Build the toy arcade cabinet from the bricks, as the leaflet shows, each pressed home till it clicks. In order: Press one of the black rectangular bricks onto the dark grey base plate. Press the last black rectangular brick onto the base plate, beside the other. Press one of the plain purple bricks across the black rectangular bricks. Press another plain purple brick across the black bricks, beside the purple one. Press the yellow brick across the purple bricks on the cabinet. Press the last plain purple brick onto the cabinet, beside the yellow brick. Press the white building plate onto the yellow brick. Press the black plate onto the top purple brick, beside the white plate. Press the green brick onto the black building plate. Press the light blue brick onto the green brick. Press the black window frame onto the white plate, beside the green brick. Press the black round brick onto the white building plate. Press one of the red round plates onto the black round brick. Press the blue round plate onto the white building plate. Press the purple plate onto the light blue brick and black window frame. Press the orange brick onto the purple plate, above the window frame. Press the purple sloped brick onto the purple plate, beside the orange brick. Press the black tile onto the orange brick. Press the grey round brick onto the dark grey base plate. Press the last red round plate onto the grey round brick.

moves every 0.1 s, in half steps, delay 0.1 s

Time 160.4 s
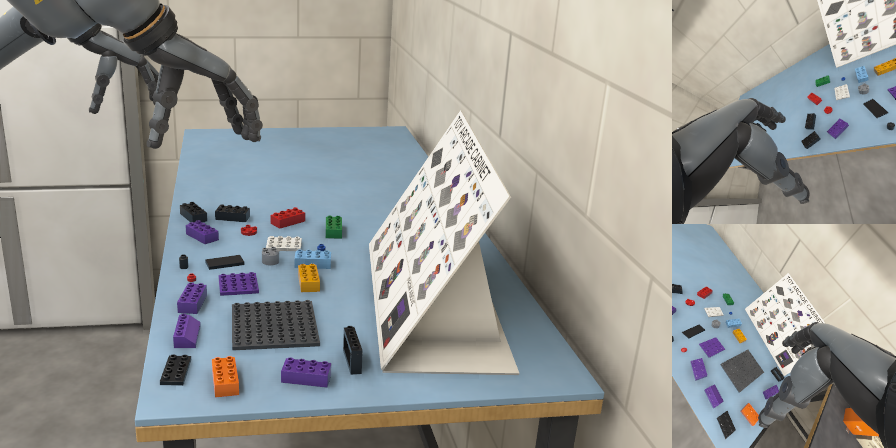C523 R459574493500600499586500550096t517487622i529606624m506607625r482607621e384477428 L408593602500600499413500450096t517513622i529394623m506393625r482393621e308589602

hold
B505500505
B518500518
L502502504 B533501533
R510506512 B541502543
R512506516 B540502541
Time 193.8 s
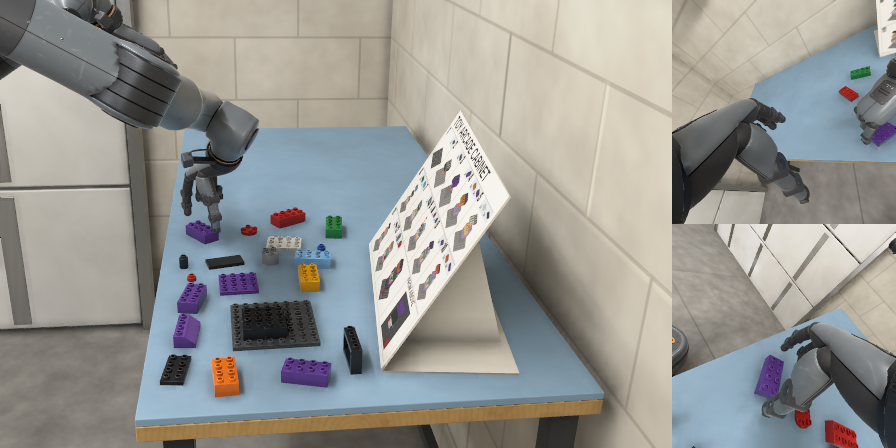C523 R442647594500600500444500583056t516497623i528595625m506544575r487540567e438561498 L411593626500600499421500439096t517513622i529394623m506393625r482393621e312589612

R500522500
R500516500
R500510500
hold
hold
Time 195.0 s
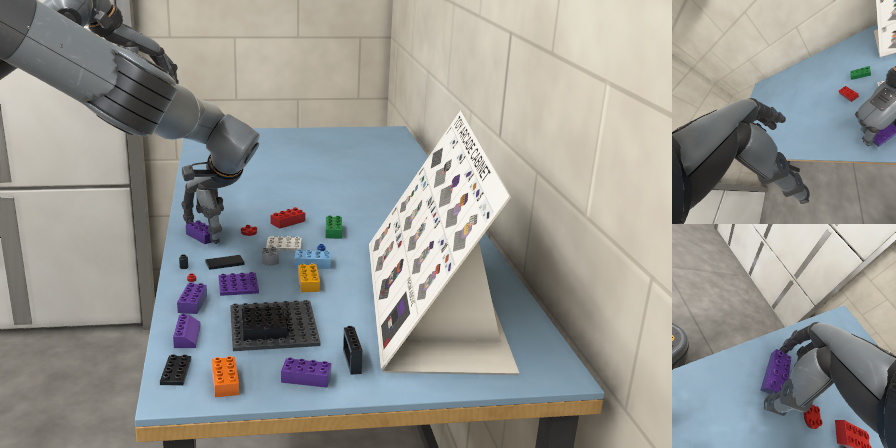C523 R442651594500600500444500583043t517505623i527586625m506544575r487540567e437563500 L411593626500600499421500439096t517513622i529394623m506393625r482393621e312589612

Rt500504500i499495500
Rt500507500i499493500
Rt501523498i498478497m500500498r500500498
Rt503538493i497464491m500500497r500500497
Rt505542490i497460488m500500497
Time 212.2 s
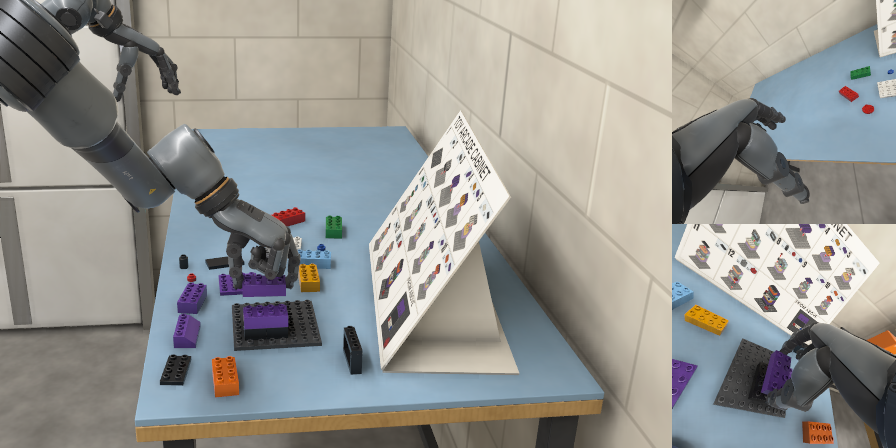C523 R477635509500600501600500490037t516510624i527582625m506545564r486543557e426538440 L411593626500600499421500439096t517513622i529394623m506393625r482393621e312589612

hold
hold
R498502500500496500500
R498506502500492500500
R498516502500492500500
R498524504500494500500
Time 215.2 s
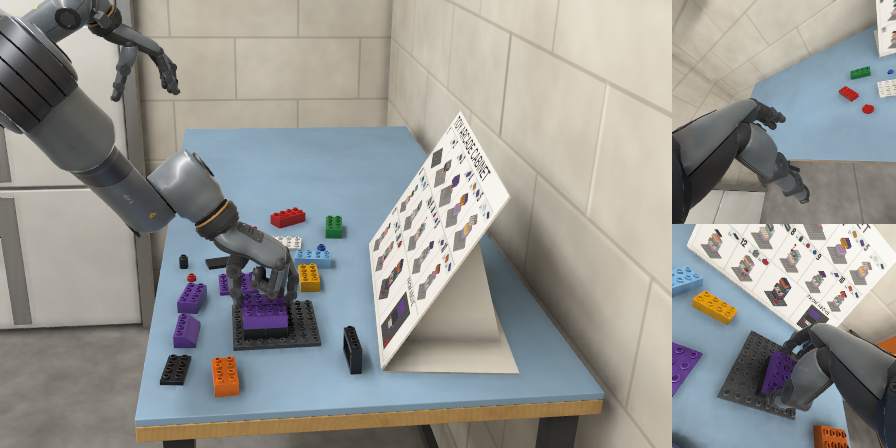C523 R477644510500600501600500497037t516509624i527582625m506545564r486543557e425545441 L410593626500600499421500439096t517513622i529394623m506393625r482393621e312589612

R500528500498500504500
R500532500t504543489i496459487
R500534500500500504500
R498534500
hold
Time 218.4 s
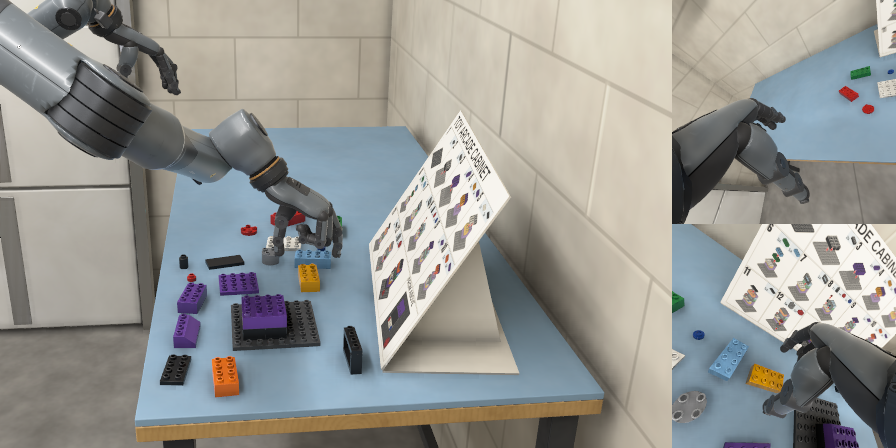C523 R492640547500600500599500490053t516499623i528593625m506544575r487540566e435561470 L411593626500600499421500439096t517513622i529394623m506393625r482393621e312589612

R500506500500502498500t500507500i499495500
R500512500t500513500i499489500
R502516500t500513500i499489500
R502518498t501505500i500497500
R500522498502500500500t501517499i499484498m500500498r500500498
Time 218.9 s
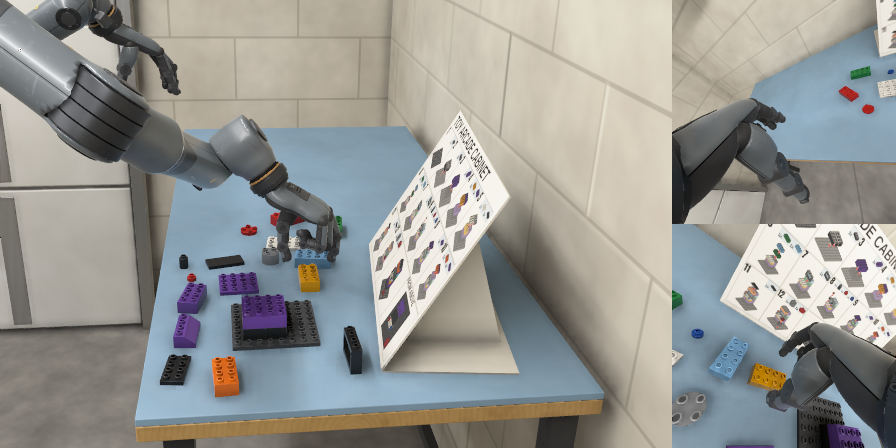C523 R493643547500600500599500489035t517511623i527582625m506544575r487540566e435562471 L411593626500600499421500439096t517513622i529394623m506393625r482393621e312589612

R500528498t500502500i500497500m500500501r500500501
R500528500t500511499i499487498m500500499r500500499
R500522500t500494501i501505501m500500501r500500501
R500514500
R500508500r500500501
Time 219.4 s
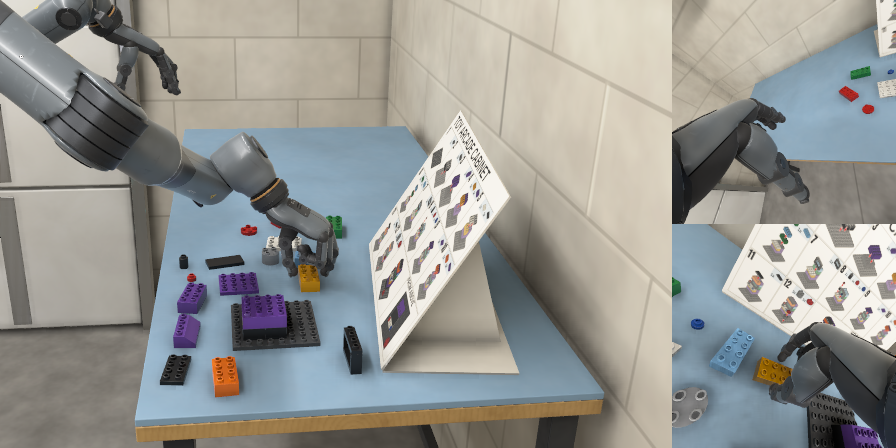C523 R493649547500600501599500489028t517516624i526577625m506543574r487540566e433565473 L411593626500600499421500439096t517513622i529394623m506393625r482393621e312589612

Ri500502500
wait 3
R500500500
Rt500504500i500497500
Rt500506500i500495500
Ri500495500
Rt500505500i500494500
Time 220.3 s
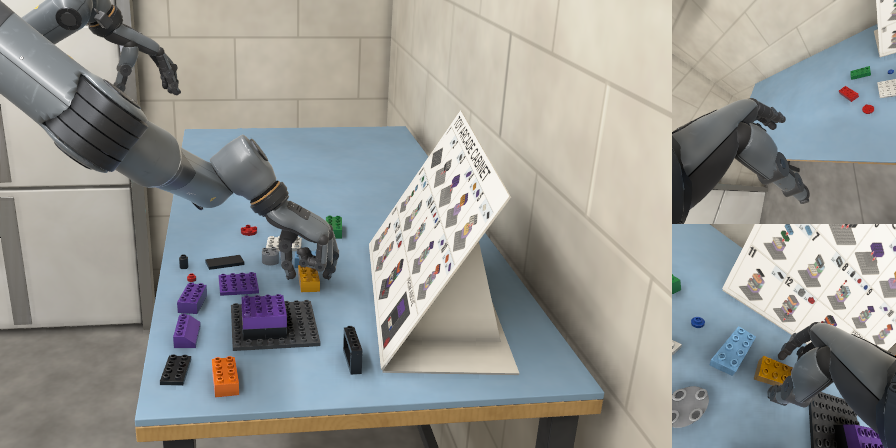C523 R493650547501600501599500489024t517518624i526575625m506544575r487540567e433566473 L411593626500600499421500439096t517513622i529394623m506393625r482393621e312589612

Rt500505500i500494500
Rt500505500i500494500
Rt500506500i500494500
Rt500506500i500494500
Rt500508498i499492498
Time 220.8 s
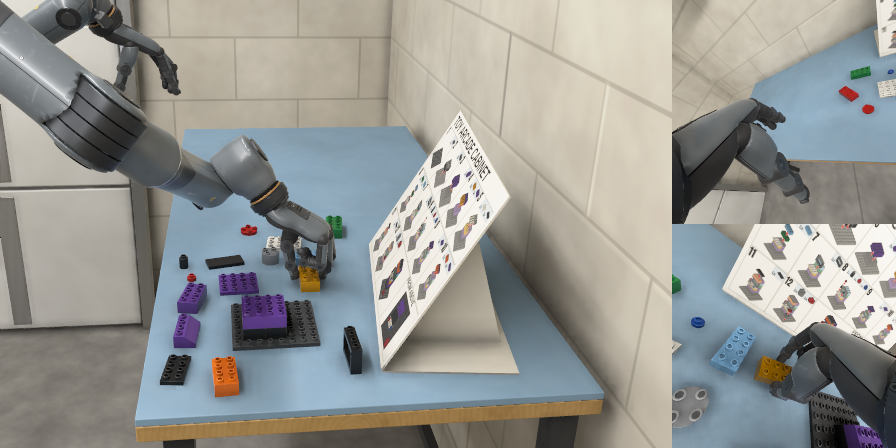C523 R493650547501600501599500489016t517524624i525568626m506544575r487540567e433566473 L411593626500600499421500439096t517513622i529394623m506393625r482393621e312589612

Rt502523493i498478492m500500498r500500498
Rt504536485i497465483m500500497r500500497
Rt506540482i497463480m500500497
Rt508540482i497461479m500500497r500500497
Rt511539483m500500497r500500497
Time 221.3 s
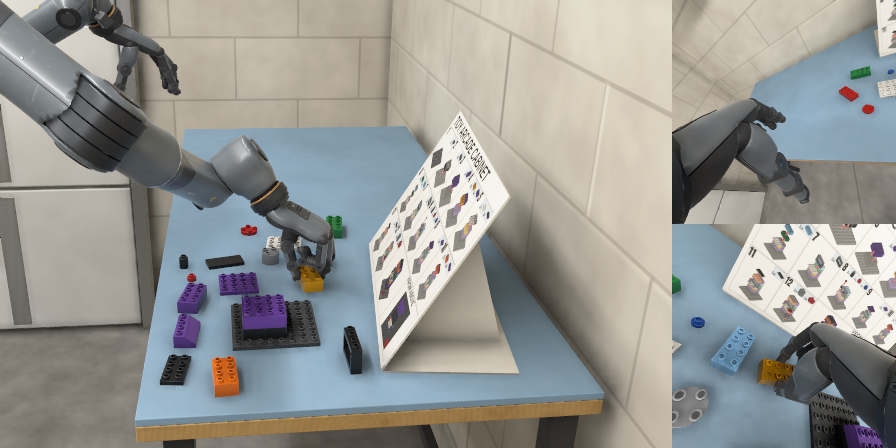C523 R493650547501600501599500489011t511528623i525566625m506544571r487540563e433566473 L411593626500600499421500439096t517513622i529394623m506393625r482393621e312589612

Ri497460478m500500497r500500497
Rt513538483m500500497r500500497
hold
R500496498t514539482m500500497r500501497
R498474488500502500500
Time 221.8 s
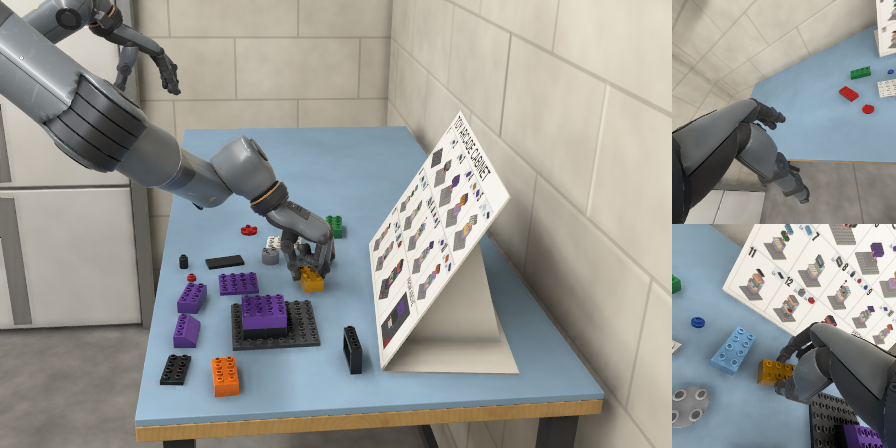C523 R493649547501600501599499489011t512528623i525566625m506544567r487540559e433565473 L411593626500600499421500439096t517513622i529394623m506393625r482393621e312589612

R491450474502506500500e507470462
R483442448502508498500m500501498r500501499e502458438
R476448421500510498500e492452420
R471458405502512500500e484446414
R469468403502510500500
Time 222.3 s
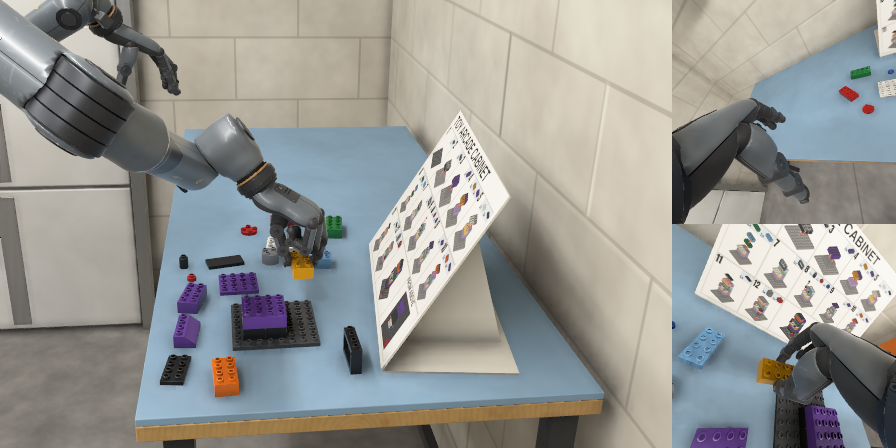C523 R488636530502600502598498481012t513527623i525566625m506545564r487542557e432554455 L411593626500600499421500439096t517513622i529394623m506393625r482393621e312589612

R471478409500510500500
R476488421500510500500
R480498437500508500500t513539482r500501499
R485504448500506500500
R489510466500504500500
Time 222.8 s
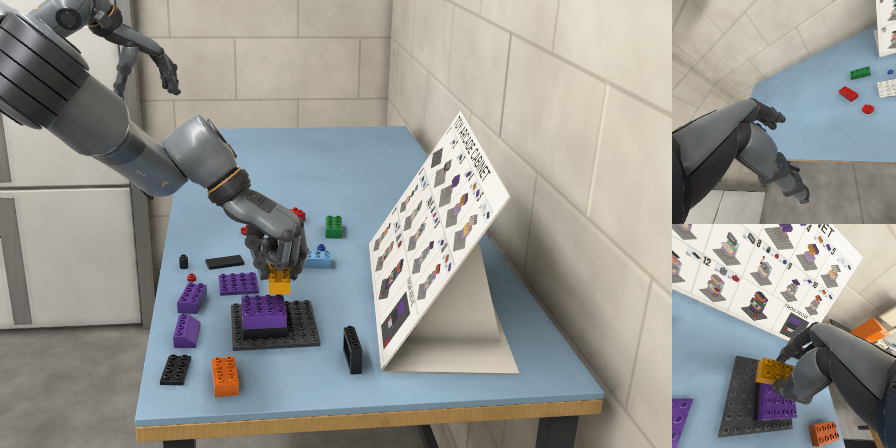C523 R481633510503600503596498473012t516527624i525566625m506545564r486543556e426543441 L411593626500600499421500439096t517513622i529394623m506393625r482393621e312589612

R495512480500504500500
R498508492
hold
hold
hold
hold
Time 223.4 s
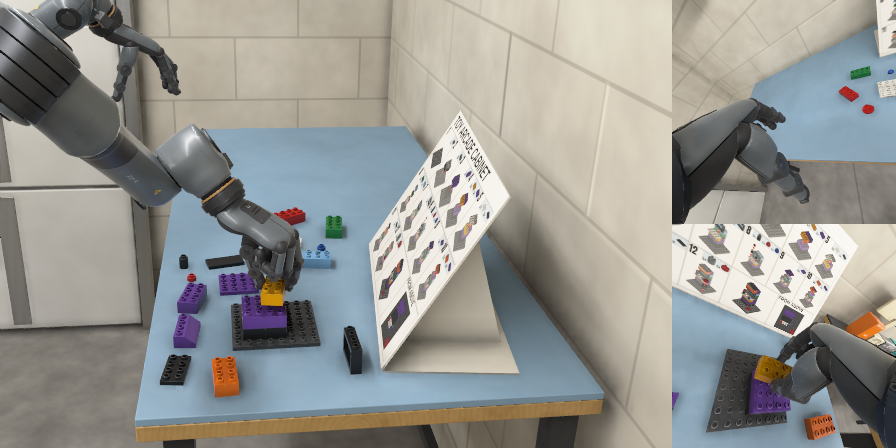C523 R481635508503600503596498471013t518526624i525566625m506545564r486543556e425542440 L411593626500600499421500439096t517513622i529394623m506393625r482393621e312589612

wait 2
R500500498500492502500
R502500498498484502500
R500500498498480502500
R500502496498478502500
R500504496498480504500
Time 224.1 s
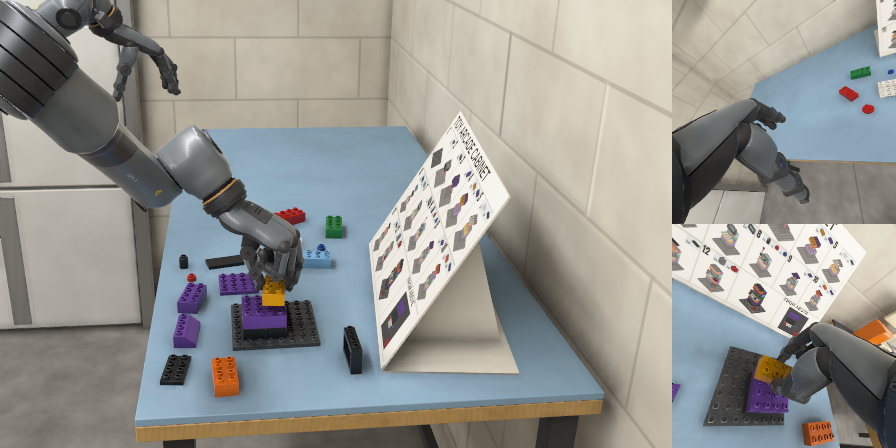C523 R481635507501600502599499483013t518526624i525566625m506545564r486543556e425539439 L411593626500600499421500439096t517513622i529394623m506393625r482393621e312589612

R502506496498484502500
R502506496498490500500
R500510496
R500510498
R500510500t507540482
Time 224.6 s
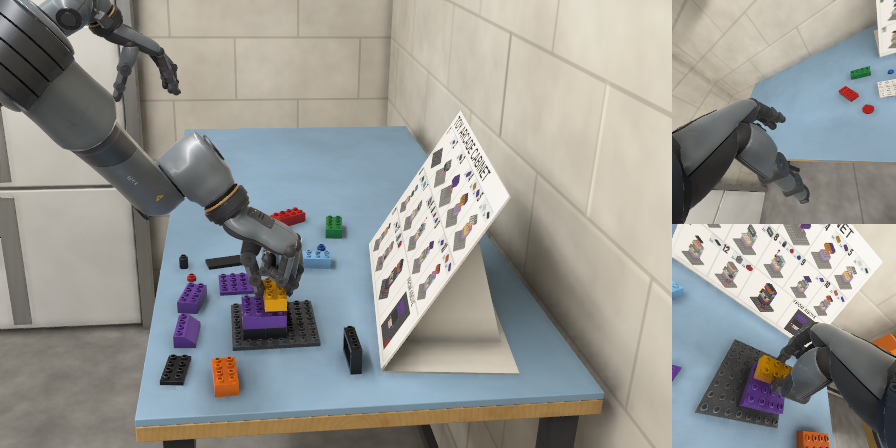C523 R481637506500600500600500493013t518526624i525566625m506545564r486543556e425539439 L411593626500600499421500439096t517513622i529394623m506393625r482393621e312589612

hold
R500502500
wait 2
R498504500
hold
R500504498
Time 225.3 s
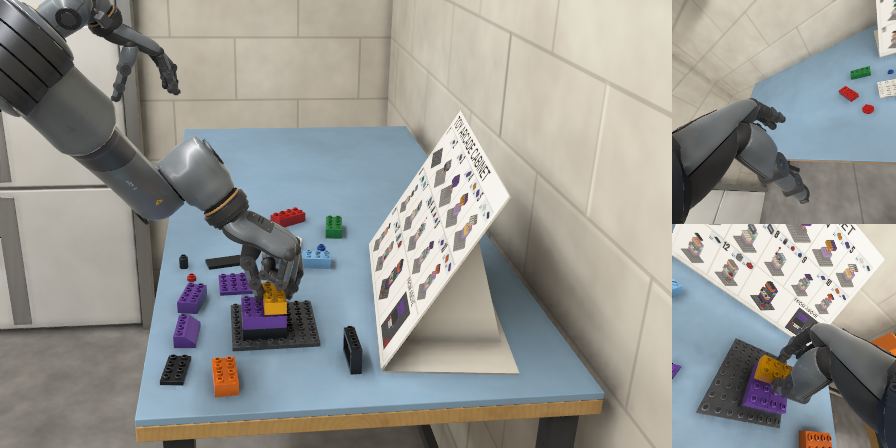C523 R481638506500600500600500493013t517526624i525566625m506545564r486543556e425540439 L411593626500600499421500439096t517513622i529394623m506393625r482393621e312589612

Re506492504
R502504498
R502504500
R502504502
R500504502
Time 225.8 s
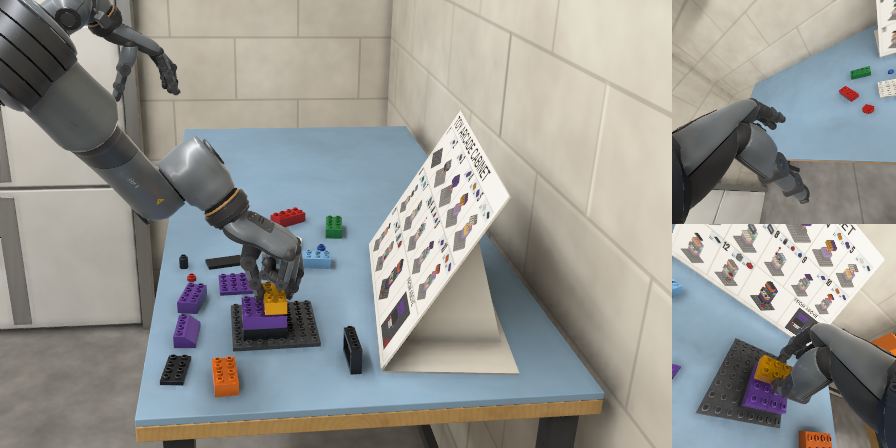C523 R481638506500600500600500493013t517526624i525566625m506545564r486543556e426539440 L411593626500600499421500439096t517513622i529394623m506393625r482393621e312589612

hold
R498504500
R498510498500500502500
R500518500
R498522500500500504500
R498528498
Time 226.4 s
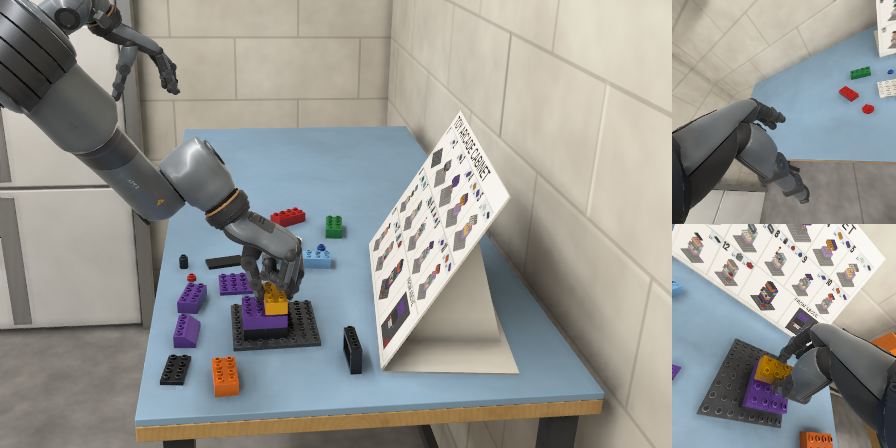C523 R481638506500600501600500493013t517526624i525566625m506545564r486543556e426539440 L410593626500600499421500439096t517513622i529394623m506393625r482393621e312589612

R500534498
R500536498498500506500t505540481i497461479
R498534498
hold
hold
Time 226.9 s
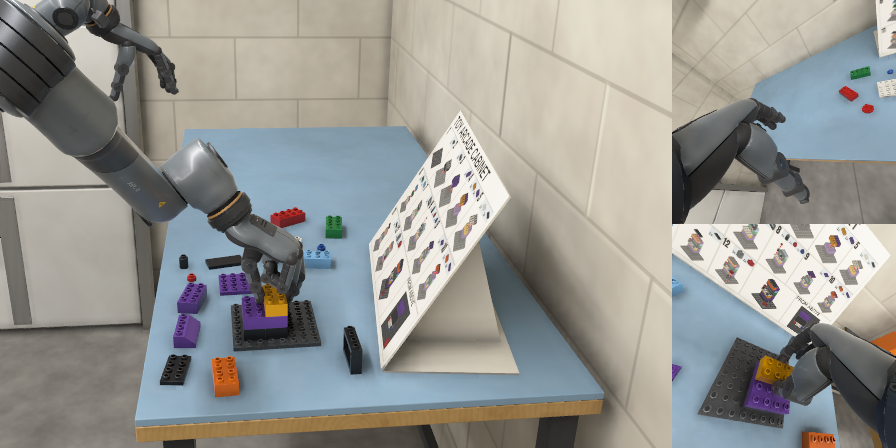C523 R482639507499600501600501492013t515525623i525565624m506545564r486543556e426541440 L410593626501600499421500439096t517513622i529394623m506393625r482393621e312589612

hold
hold
R496516496t503522494i498480493
R496502496t500499500i500499500
R498502496i500501500
Rt500499500
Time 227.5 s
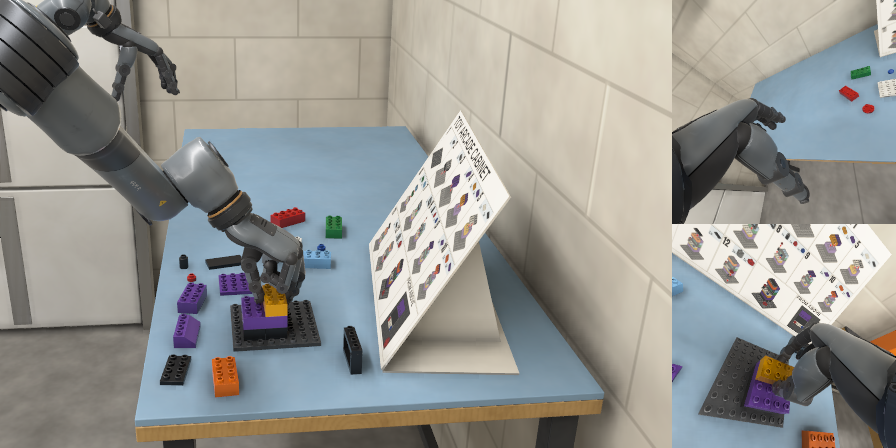C523 R481639506497600500600503492015t514523623i525566625m506545564r486543556e426539440 L411593626500600499421500439096t517513622i529394623m506393625r482393621e312589612

Rt500499500i500501500
R498494500500498500500t500498500i500502500
R498472500500492500500t501492500i501509500m500499504r500499504
R500446502500482498500t502488500i501515500m500499507r500497506
R496430512500464498500t502485500i502517500m500499507r500498507
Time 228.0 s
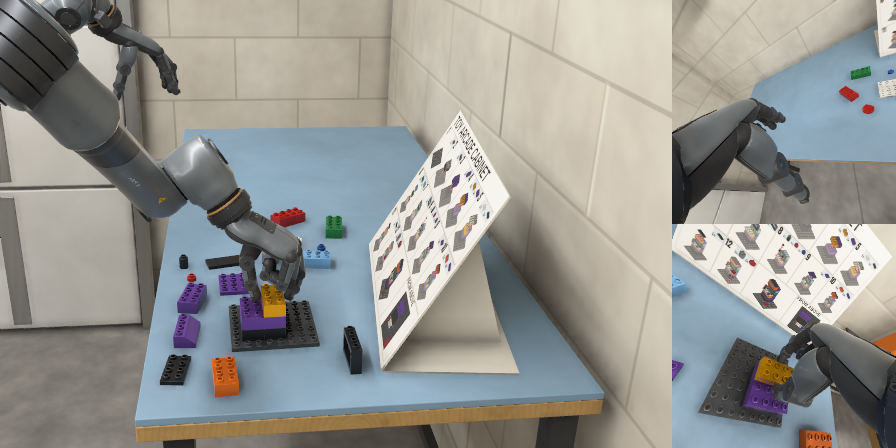C523 R481635506497600500600503497024t515518623i526573625m506544566r487542558e425533438 L411593626500600499421500439096t517513622i529394623m506393625r482393621e312589612

R491426522500448500500t502484500i502517500m500500506r500499506
R489434530500440500500t501485500i501514500m500500504r500500504
R489450534502438500500r500500503
R487464534502440500500m500500502
R485472532500440500500
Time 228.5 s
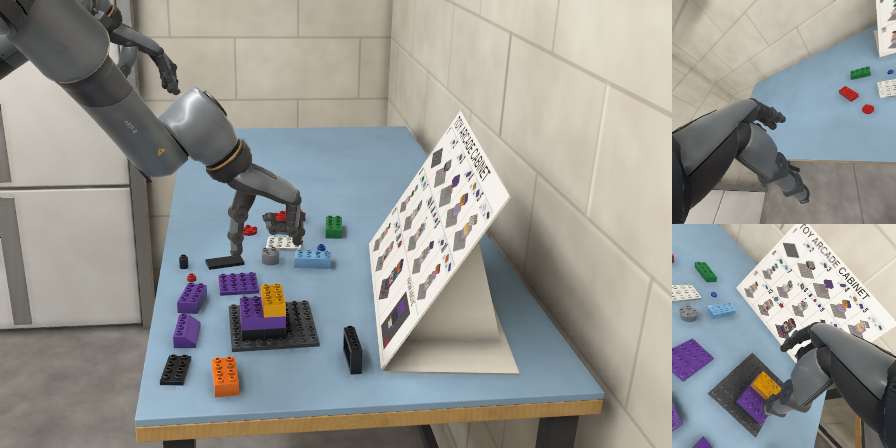C523 R478618513498600499589502546056t517497623i528595625m506543574r487540566e424517437 L411593626500600499421500439096t517513622i529394623m506393625r482393621e312589612

R479478535500440500500
R475482535502440500500
R471490533502442500500
R469498529500446500500
R455510527500450500500
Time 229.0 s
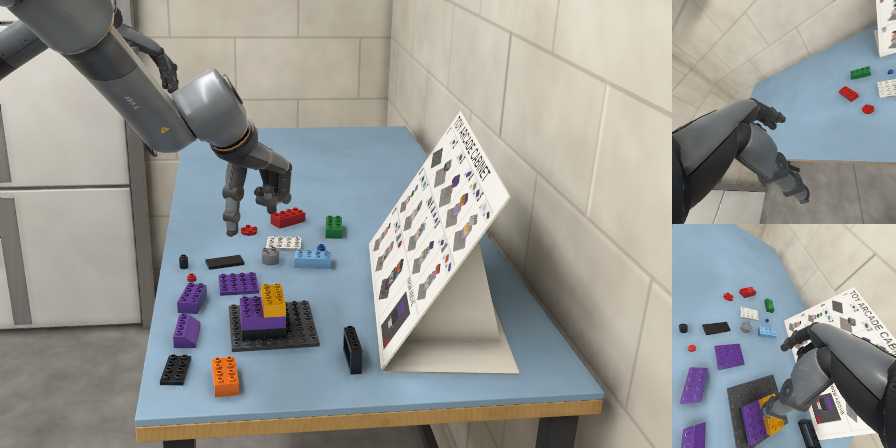C523 R472614522499600500551501586057t517496623i528596625m506543575r487540566e425513439 L411593626500600499421500439096t517513622i529394623m506393625r482393621e312589612

R437522526500454500500
R430540518500470498500
R428554510
R436562502
R452566497
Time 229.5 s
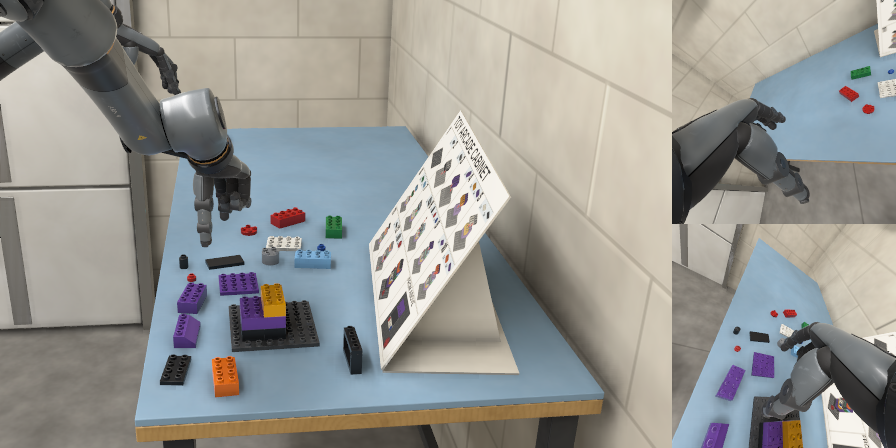C523 R455624527500600499525501597057t517496623i528596625m506543575r487540566e426522438 L411593626500600499421500439096t517513622i529394623m506393625r482393621e312589612

R470562497502500500500
R482552501
R490542502
R496530502
R498516500
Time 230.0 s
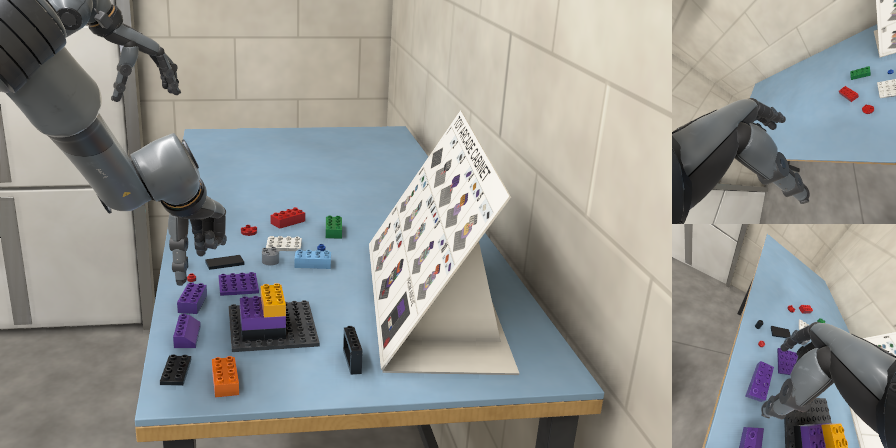C523 R448638527500600500525500597057t517496623i528596625m506543575r487540566e424535437 L411593626500600499421500439096t517513622i529394623m506393625r482393621e312589612

hold
hold
hold
hold
R498516500
R498530498
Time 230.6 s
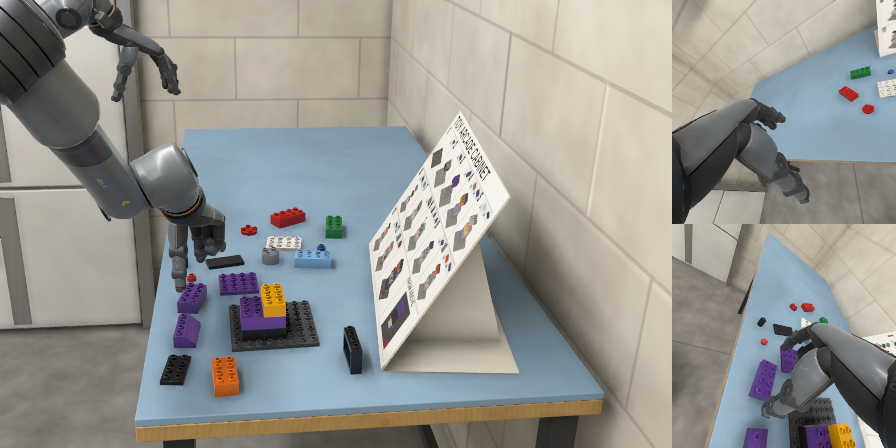C523 R448641527500600500525500597057t517496623i528596625m506543575r487540566e423537437 L411593626500600499421500439096t517513622i529394623m506393625r482393621e312589612

R498536498
R498534500
R498530500
R500522500
R500516500
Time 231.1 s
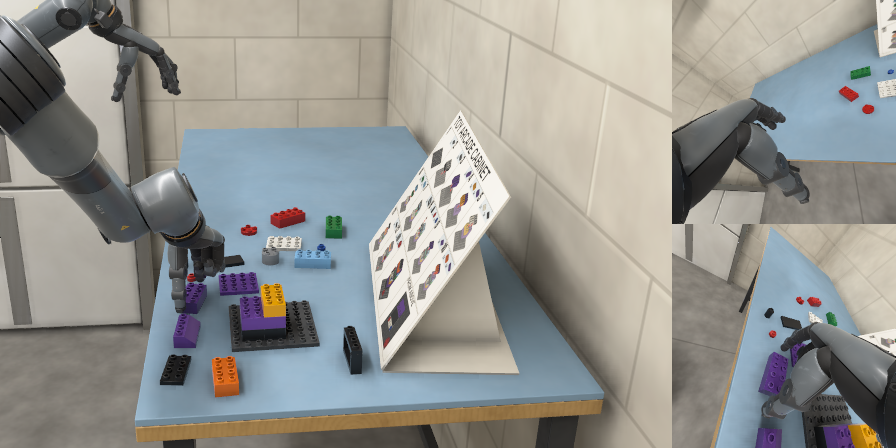C523 R448649527500600500525500597057t517496623i528596625m506543575r487540566e422545438 L411593626500600499421500439096t517513622i529394623m506393625r482393621e312589612

R500510500
hold
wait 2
Rt500506500i499495500
hold
Rt500506500i499495500
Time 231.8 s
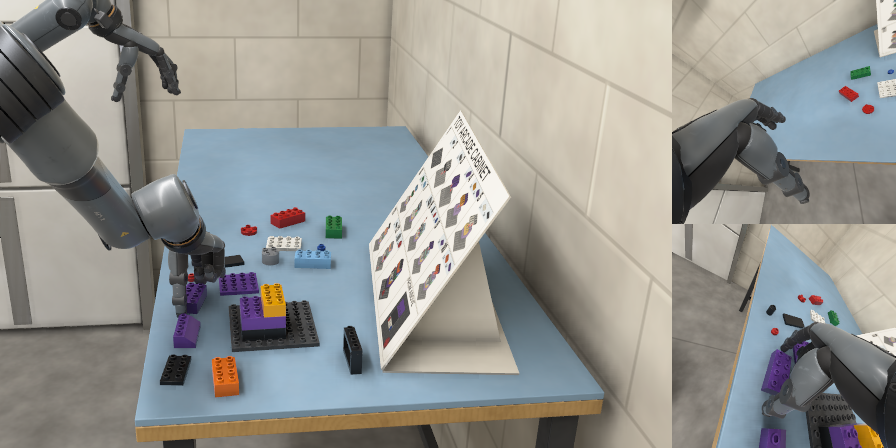C523 R448650527500600500525500597050t517501623i528592625m506543575r487540566e422546438 L411593626500600499421500439096t517513622i529394623m506393625r482393621e312589612

Rt500506500i500495500
Rt500506500i500495500
Rt500506500i500495500
Rt500505500i500495500
Rt500504500i500495500
Rt500507500i499493500m500500499
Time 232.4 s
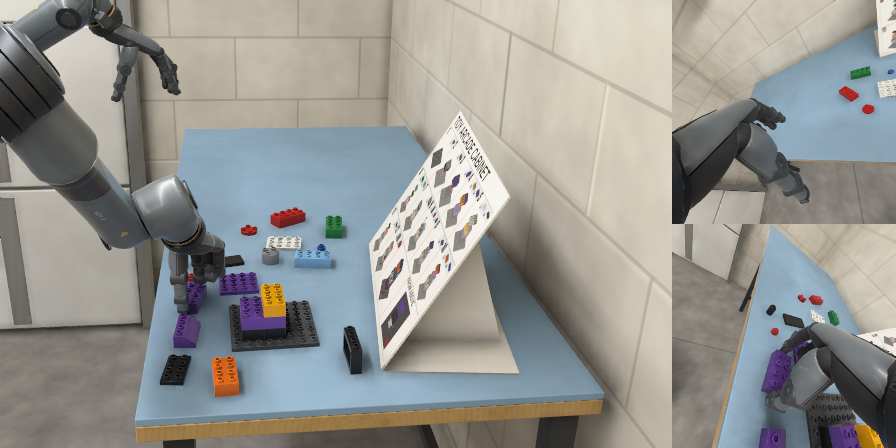C523 R448650527500600500525500597040t517508623i527585625m506543575r487540566e422546438 L411593626500600499421500439096t517513622i529394623m506393625r482393621e312589612

Rt501523498i498478497m500500497r500500498
Rt503538492i497464491r500500497
Rt505542490i497460489m500500497
Rt506542489i496459487m500500497r500500497
Rt508542489m500500497r500500497
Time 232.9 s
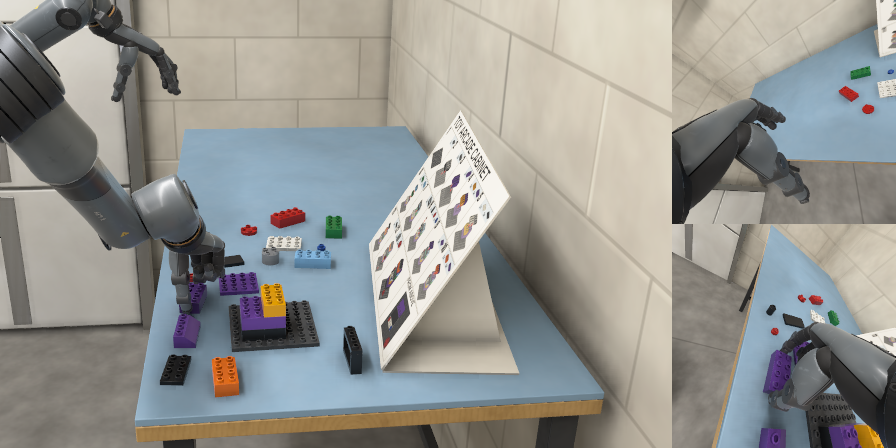C523 R448650527500600500525500597035t513511623i527583625m506543571r487540564e422546438 L411593626500600499421500439096t517513622i529394623m506393625r482393621e312589612

Rm500500497
Ri496458487m500500497r500500497
hold
R500484500t510541489m500500497r500501497
R500456500
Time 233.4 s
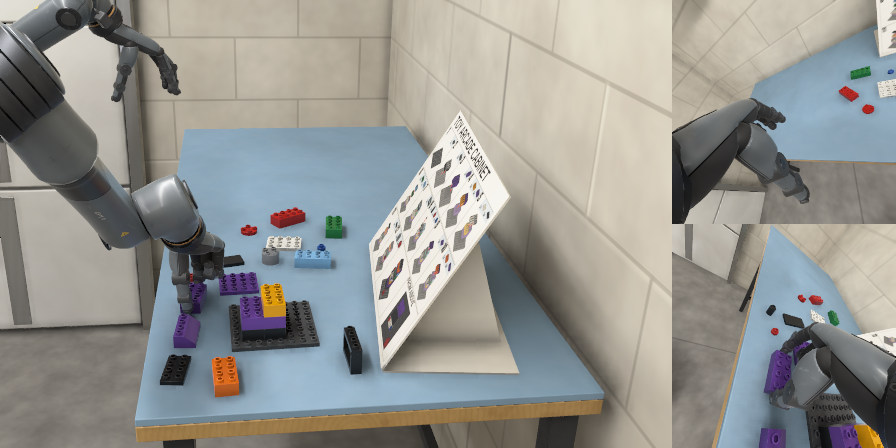C523 R448650527500600500525500597035t512512623i527583625m506544567r487540559e422545438 L411593626500600499421500439096t517513622i529394623m506393625r482393621e312589612

R500426502500498502500
R502404504m500501498r500501499
R510394508500496502500
R522398515
R546420511
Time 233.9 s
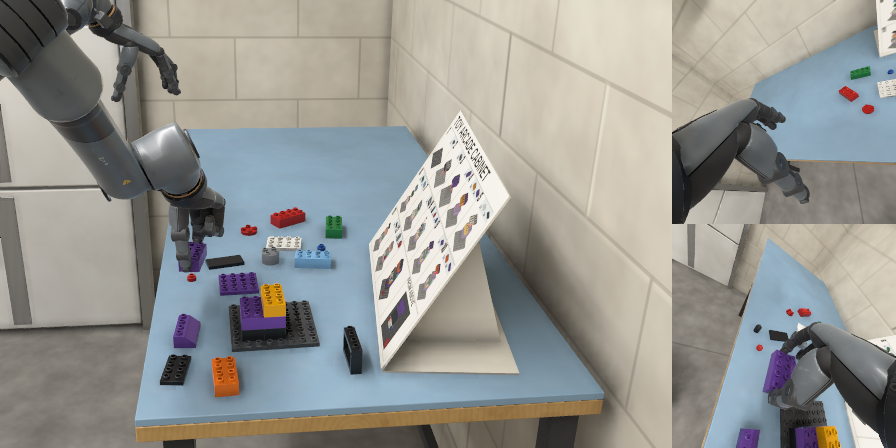C523 R450627529499600500523500597036t514511624i527583625m506544564r487542557e426521438 L411593626500600499421500439096t517513622i529394623m506393625r482393621e312589612

R574456496498500502500
R581488474t509542488r500501499
R565514450
R550526435498496500500
R538528431498490500500
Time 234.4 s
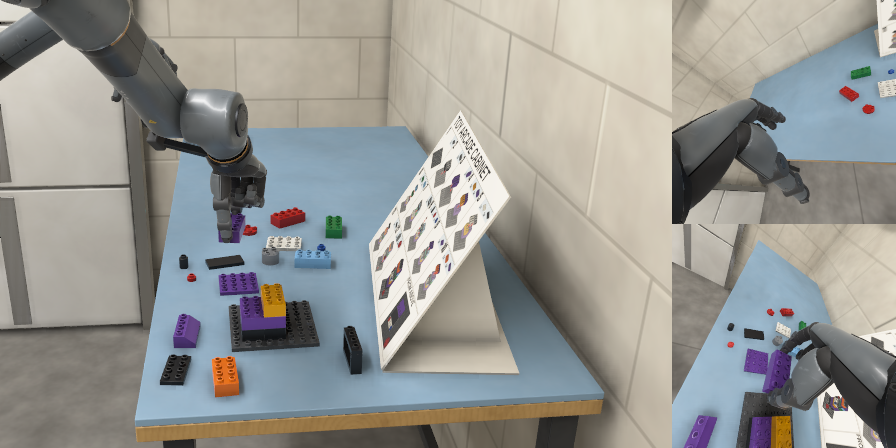C523 R468621522498600500523501597036t516511624i527583625m506545564r486543556e428514442 L411593626500600499421500439096t517513622i529394623m506393625r482393621e312589612

R526526433500486502500
R516530446500484502500
R513530460500486502500
R507528474500490502500
R502522488500494500500
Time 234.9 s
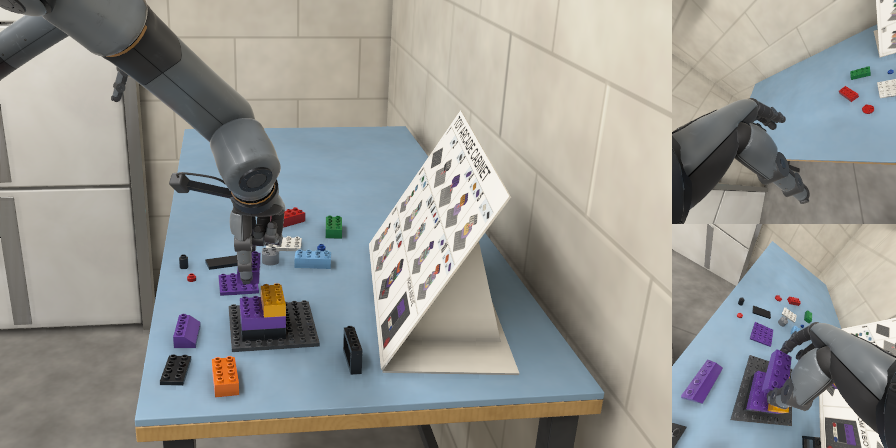C523 R474628507497600500511501599036t516511624i527583625m506545564r486543556e429518442 L411593626500600499421500439096t517513622i529394623m506393625r482393621e312589612

R500512496
hold
hold
hold
R500500500
hold
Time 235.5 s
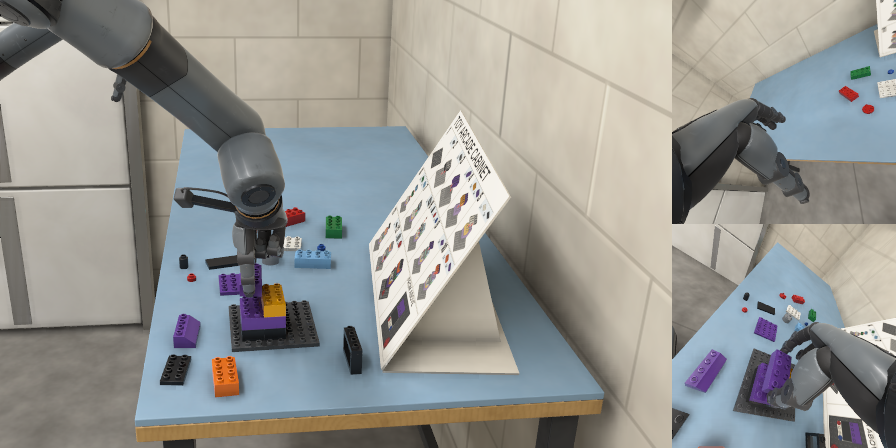C523 R474631506498600500509501600036t516511624i527583625m506545564r486543556e429519442 L411593626500600499421500439096t517513622i529394623m506393625r482393621e312589612

hold
R498502500500496500500
R498504498500492498500
R498512496500492498500t509542488
R498520494500494498500
R498522494500496498500
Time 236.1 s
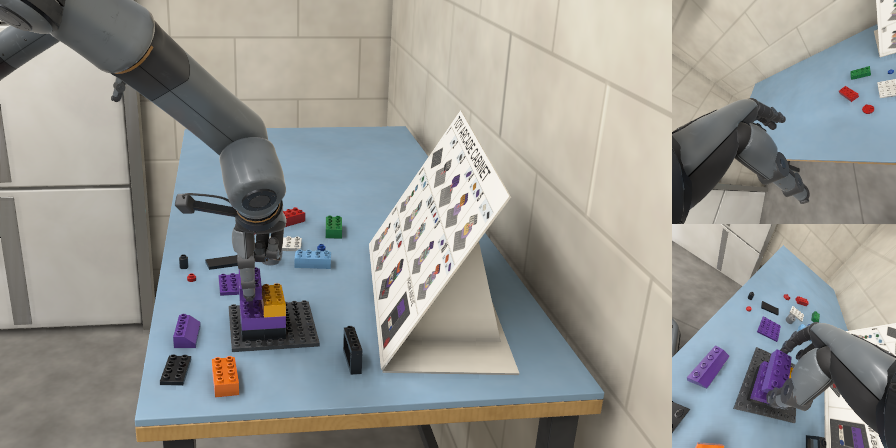C523 R473633505499600500504501600036t518511624i527583625m506545564r486543556e430521442 L411593626500600499421500439096t517513622i529394623m506393625r482393621e312589612

R498520498500498498500
R500514500
R500508500
R502504500
R504504500
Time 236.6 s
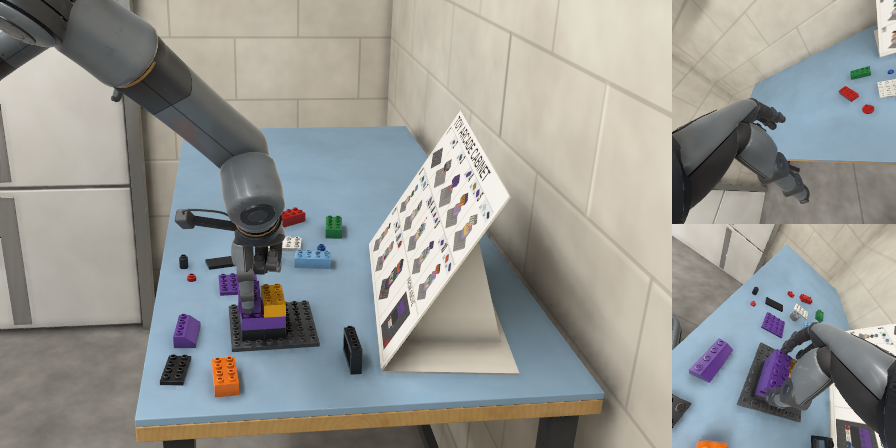C523 R474637505500600499503501600036t518511624i527583625m506545564r486543556e430524443 L411593626500600499421500439096t517513622i529394623m506393625r482393621e312589612

R502508502
R500510500t505542488
hold
hold
hold
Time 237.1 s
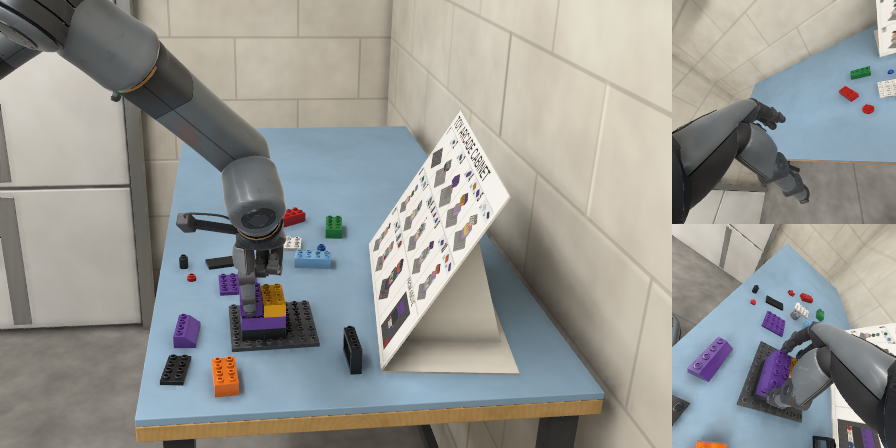C523 R474638505500600499503501600036t517511624i527583625m506545564r486543556e431525443 L411593626500600499421500439096t517513622i529394623m506393625r482393621e312589612

R502504500500496500500
R502504502500494500500
R500504500
R500504498
R500502496500498500500
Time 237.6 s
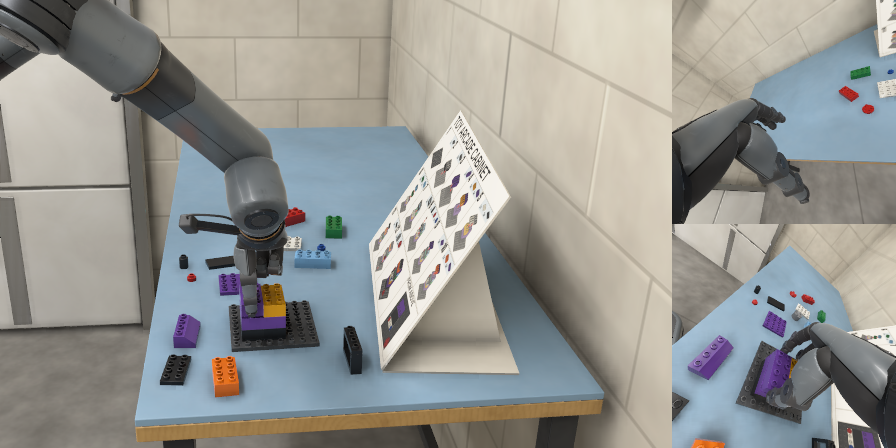C523 R474638505500600500500500600036t517511624i527583625m506545564r486543556e431526443 L411593626500600499421500439096t517513622i529394623m506393625r482393621e312589612

R502502496
R504504500
hold
hold
R500504500
R498510500
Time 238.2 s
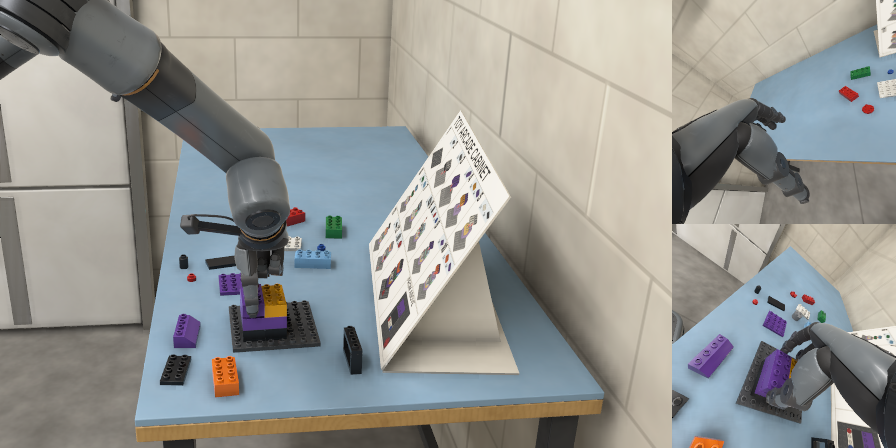C523 R474638505500600500499500600036t517511624i527583625m506545564r486543556e431526444 L411593626500600499421500439096t517513622i529394623m506393625r482393621e312589612

R498516500
R498522500498500500500
R498528500
R498532500496500500500t504543489i497459488
R498532498
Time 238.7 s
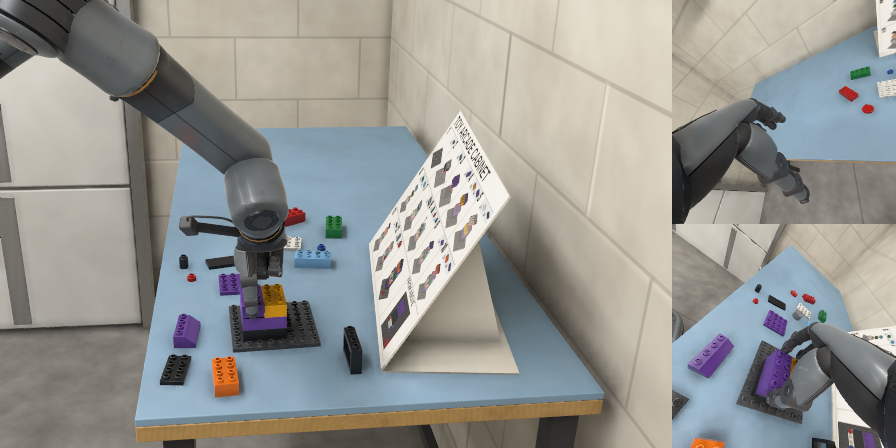C523 R474640505501600499500501600037t516510623i527582624m506545564r486543556e431527444 L410593626500600499421500439096t517513622i529394623m506393625r482393621e312589612

R498532498
hold
hold
R498516498t504533494i498469493
R498502496t501512499i499489499
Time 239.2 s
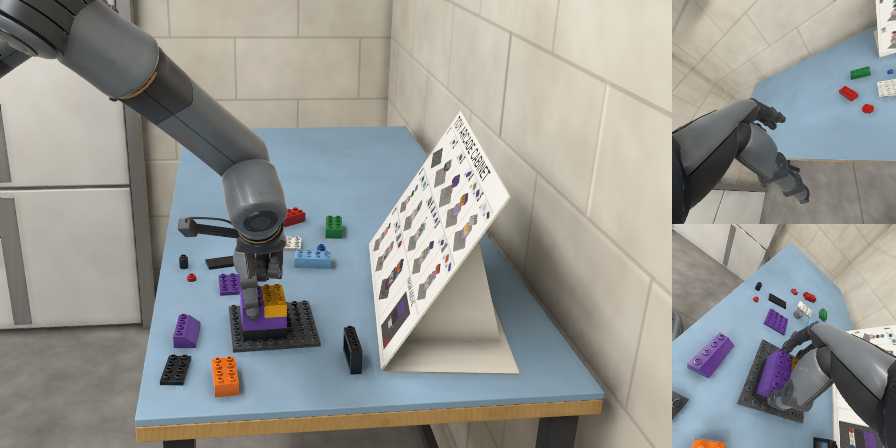C523 R474640505501600498500502600037t515510623i527582624m506545564r486543556e431527444 L410593626501600499421500439096t517513622i529394623m506393625r482393621e312589612

R500502498t500499500i500501500
R498502498t500499500
Rt500499500i500501500
R498496500t500499500i500501500
R500470500t501494499i500505500m500500502r500499502
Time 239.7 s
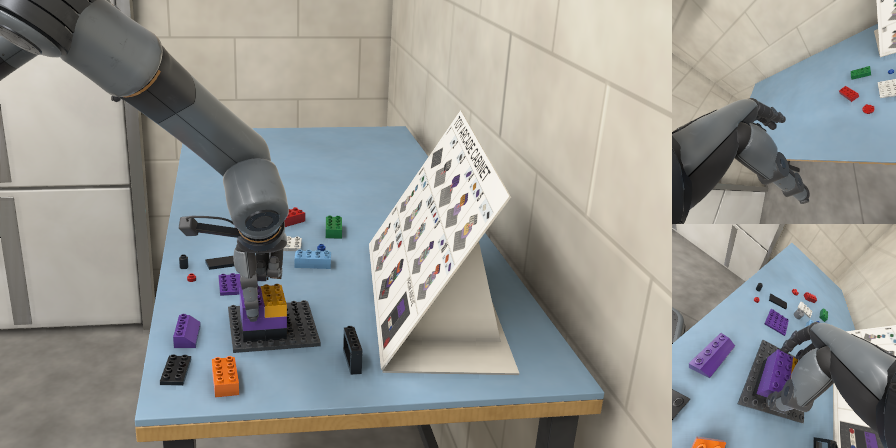C523 R474640505500600498500502600041t514507623i527585624m506545564r486543556e431526444 L411593626500600499421500439096t517513622i529394623m506393625r482393621e312589612

R502442504t502489500i501511501m500499506r500499505
R503426524t502492500i501509500m500500506r500499505
R501426548t501497501i500503500m500500506r500499505
R502450574m500500505r500499505
R507476596t500502500m500500504r500499504
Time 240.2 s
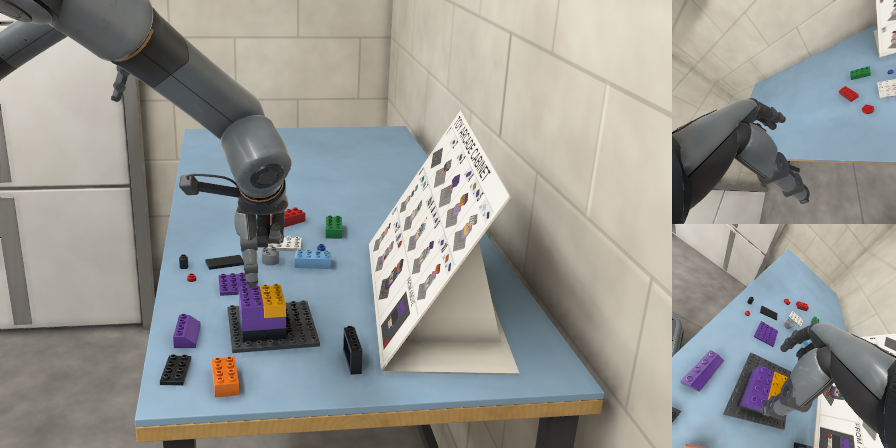C523 R474624512501600498500502600055t516498623i528594625m506544571r487541562e430518443 L411593626500600499421500439096t517513622i529394623m506393625r482393621e312589612

R509496606502502502500m500500503r500499503
R509504604502508500500
R507510590500520498500
R504510578500532498500
R500512574502540498500
